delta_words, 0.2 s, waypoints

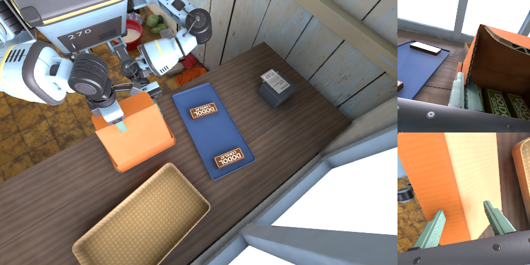R -219 570 290, 0 100 1, 53 1 -85, 67. L -109 665 360, 53 17 -83, -84 -1 -54, 2. Base. Camera 764, 6 91 40, 100 -7 0

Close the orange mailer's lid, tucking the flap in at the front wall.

R right 2 down 20 near 4 tipaway 0 open 1 L right 2 up 2 near 1 ccw 1 open 1 B500500500
